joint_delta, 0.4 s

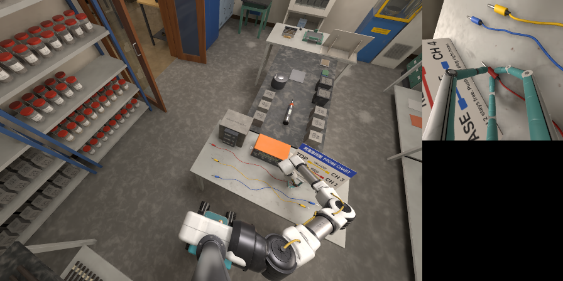R joints 64 51 -95 75 -131 82 130, 505 -492 13, -2 -57 -82, 3 82 -57, 17, tips 0 -20 199, 12 5 199, -12 5 198. Torso joints 487. Base. Camera 39 12 1195, 46 16 -87, 33 -94 -1

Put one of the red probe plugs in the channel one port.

R527509492598478539499486t500500500i492501498m508502498 B500500500
